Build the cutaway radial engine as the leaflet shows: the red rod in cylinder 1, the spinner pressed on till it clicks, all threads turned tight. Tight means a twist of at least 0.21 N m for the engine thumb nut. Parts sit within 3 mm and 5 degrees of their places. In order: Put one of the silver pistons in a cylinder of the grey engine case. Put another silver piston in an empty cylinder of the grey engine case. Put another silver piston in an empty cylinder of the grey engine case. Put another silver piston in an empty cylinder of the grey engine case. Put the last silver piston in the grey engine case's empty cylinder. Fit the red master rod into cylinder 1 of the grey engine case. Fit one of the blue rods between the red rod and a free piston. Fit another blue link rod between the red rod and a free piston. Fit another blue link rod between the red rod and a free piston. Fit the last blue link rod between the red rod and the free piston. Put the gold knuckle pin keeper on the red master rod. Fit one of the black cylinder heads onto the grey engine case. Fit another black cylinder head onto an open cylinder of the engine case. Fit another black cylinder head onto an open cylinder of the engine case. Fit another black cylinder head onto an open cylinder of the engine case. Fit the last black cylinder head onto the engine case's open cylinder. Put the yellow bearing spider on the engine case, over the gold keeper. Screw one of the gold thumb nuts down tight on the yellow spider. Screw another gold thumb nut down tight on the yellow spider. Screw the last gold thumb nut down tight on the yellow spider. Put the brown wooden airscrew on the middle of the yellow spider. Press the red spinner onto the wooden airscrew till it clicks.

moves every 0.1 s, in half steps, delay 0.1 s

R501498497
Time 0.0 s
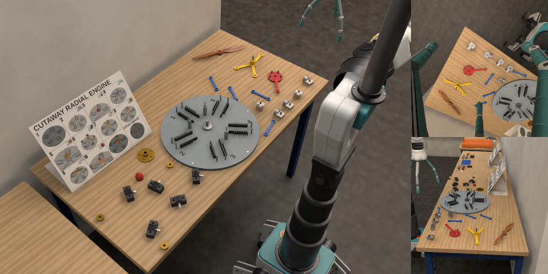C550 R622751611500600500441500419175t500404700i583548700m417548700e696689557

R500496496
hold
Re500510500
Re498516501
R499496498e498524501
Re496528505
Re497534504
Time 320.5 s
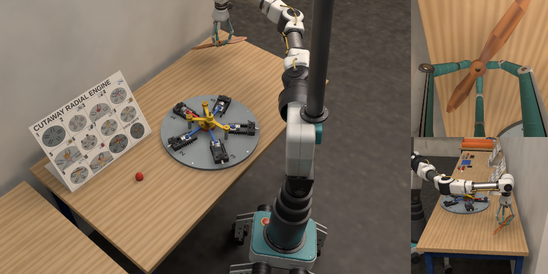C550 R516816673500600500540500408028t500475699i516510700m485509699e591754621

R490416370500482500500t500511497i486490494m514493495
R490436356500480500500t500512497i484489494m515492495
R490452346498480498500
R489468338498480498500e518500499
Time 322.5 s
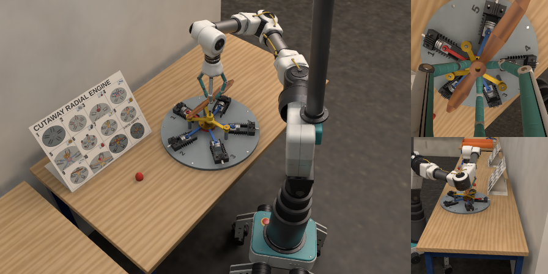C550 R505802551500600500580500440028t500475699i516510699m485509699e554756617

hold
hold
R502500494i485489494m515493495
hold
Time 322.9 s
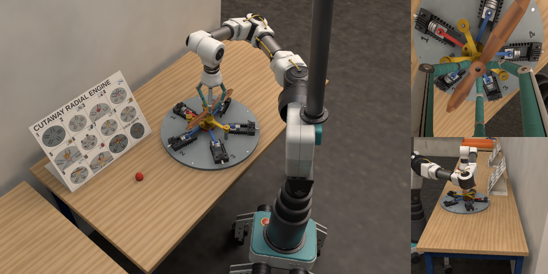C550 R505804544500600500580500440028t500475699i516510699m485509699e550757615

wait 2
R500498498
R498500500500502500500
R498504500
R498508500
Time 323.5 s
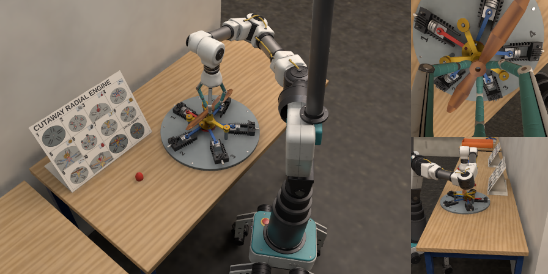C550 R505804544500600500580500440028t500475699i516509699m485509699e550757615

R500510498
R502514498
R502516496
R502516496
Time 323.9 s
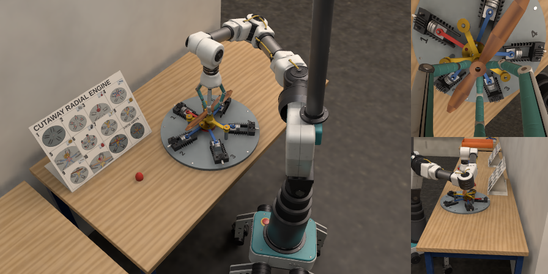C550 R504807544500600500580500440028t500475699i516509699m485509699e551758616

R502510496
hold
R502500498
hold
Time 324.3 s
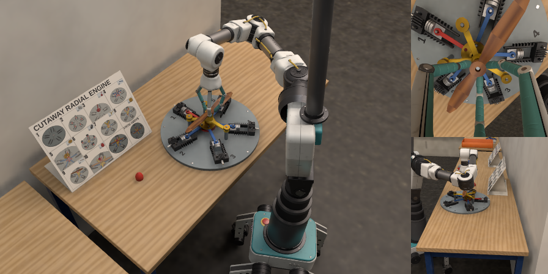C550 R504809544500600499580500440028t500475699i516509699m485509699e551758616

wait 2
R502510498
R502520498502502500500
R502524498
R502516498t500509498i488493496m511495496
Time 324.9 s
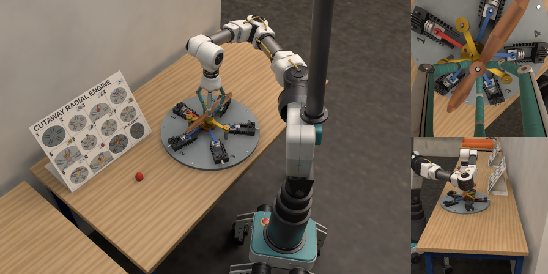C550 R504811544500600500579500439028t500475699i516509699m485509699e551759616

R502508496t500503499i496497499m504498499
Rt500499500i501500500m499500500
Rt500499500i501500500m499501500
Rt500498500i501501500m498501500
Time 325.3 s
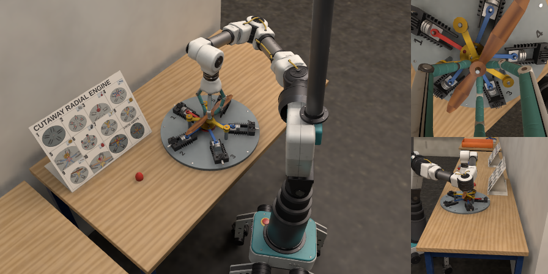C550 R504813544500600500579500439030t500474699i517510700m484509699e551760616

R500498498t500498500i502501500m498501500
Rt500495500i506503500m494503500
Ri507504500m492504500
Rt500498500
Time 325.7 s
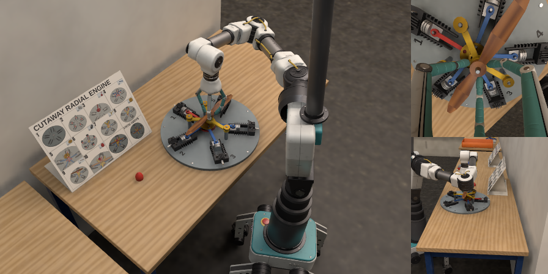C550 R504813544500600500579500439040t500469699i522513700m480512699e551760616

Rt500502500
hold
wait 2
R502482498
R500464496t500502500i498499499m502499500
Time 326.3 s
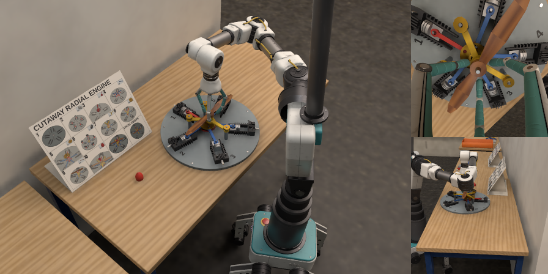C550 R504813544500600500579500439046t500471699i525515700m475514700e551760616

R488440484t500503500i494496499m505497499
R471428469t500501500i499499500m501499500e449472481
R442436442t500503499i496497499m504498499e417456464
R414452420t500500501i502501500m498501500e397442449
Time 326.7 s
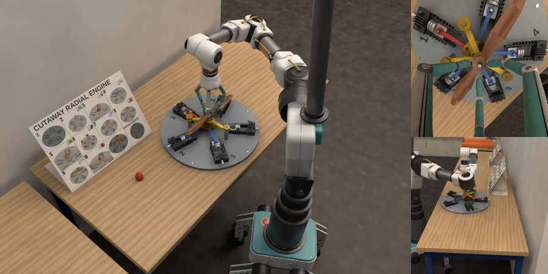C550 R503806543500600500579500439038t500473699i522512699m478513699e547758614

R395472403e382448431
R385486395500502500500t500499501e380464419
R383492393e388472415
R383496393e397462409
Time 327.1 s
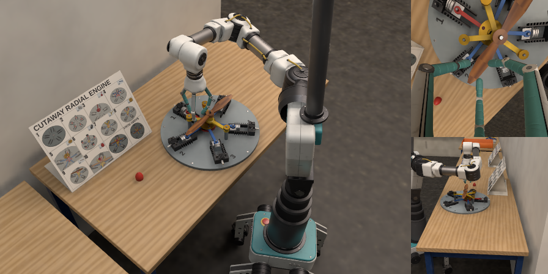C550 R485800527501600500579499439041t500473700i523513699m477513699e523748600

R383498393e405466405
R383500393500502504500
R383508393
R383514393
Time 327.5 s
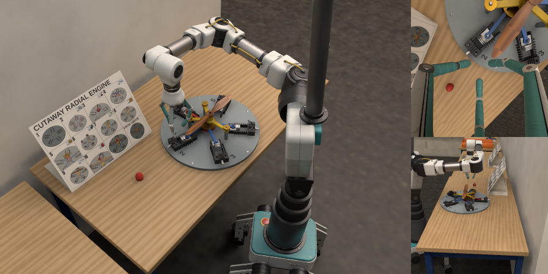C550 R466800511501600500578499438041t500473700i523513699m476513699e508743583

R387526395500502502500
R389536399
R399552405
R408566417
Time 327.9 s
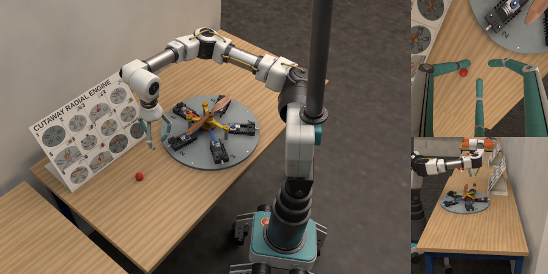C550 R447804494501600500578499437041t500473700i523513699m476513699e496745563

R428584432
R445594450500502504500
R465592467
R481578481
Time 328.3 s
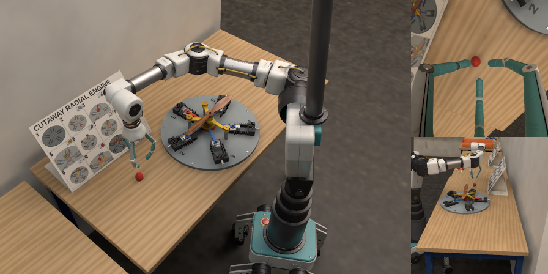C550 R436816484501600501578500437041t500473700i523513699m476513699e492749553

R494550490498500502500
R498524496
hold
hold
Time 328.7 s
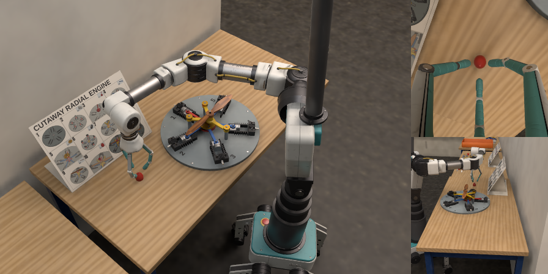C550 R433826482500600500577500437041t500473700i523513699m476513699e491755551

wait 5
R502498500
hold
hold
R504514498
R506532498
